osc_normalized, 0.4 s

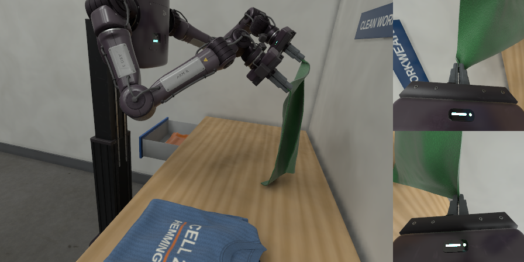R 629 -101 1250, 82 4 -58, 56 -30 77, 2. L 671 136 1332, 83 -23 -51, -40 40 -82, 2. Base. Camera 572 -907 1372, -26 90 -36, 95 30 7

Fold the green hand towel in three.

[0.149, -0.094, 0.191, -0.194, 0.057, 0.127, 1.00, 0.032, 0.012, -0.039, -0.399, 0.226, -0.013, 1.00, 0.000, 0.000, 0.000]
